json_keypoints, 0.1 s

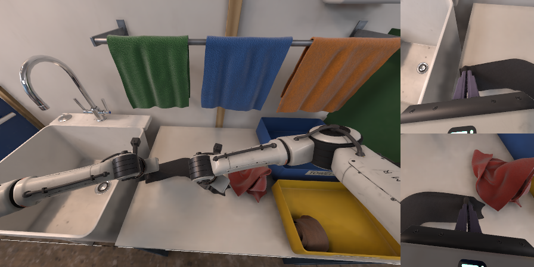R 413 -68 814, 32 -25 -91, -62 -79 0, 4. L 464 233 813, 47 13 -87, 28 -96 0, 4. Base. Head 0 45. Camera 151 0 1359, 71 0 -71, 0 -100 0
{"right": {"points": [374.7, -37.4, 923.7, 420.4, -58.0, 813.9, 405.3, -77.1, 814.0]}, "left": {"points": [408.1, 217.3, 918.2, 467.3, 221.8, 813.1, 460.6, 245.0, 813.2]}, "base": [0.0, 0.0, 0.000], "head": [0.000, 0.787]}

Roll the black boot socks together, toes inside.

{"right": {"points": [373.8, -37.6, 916.6, 419.9, -57.4, 806.9, 404.0, -77.6, 806.8]}, "left": {"points": [407.9, 217.4, 912.2, 467.3, 221.1, 807.2, 460.3, 245.6, 807.2]}, "base": [-0.1, 0.0, 0.000], "head": [0.002, 0.787]}
